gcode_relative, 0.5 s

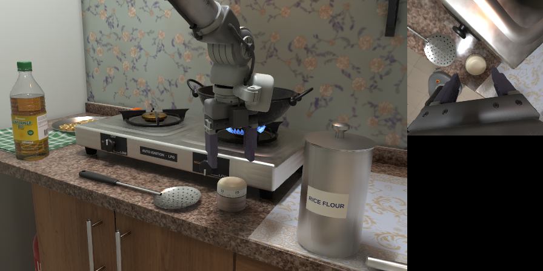R 673 38 956, 10 1 -100, 78 -62 7, 72. Camera 16 -292 1201, 83 50 -26, 52 -85 2

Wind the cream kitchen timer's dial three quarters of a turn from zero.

G91 G1 X-39.9 Y-2.7 Z45.4 A1.2 B-14.7 C-0.2 S94.0
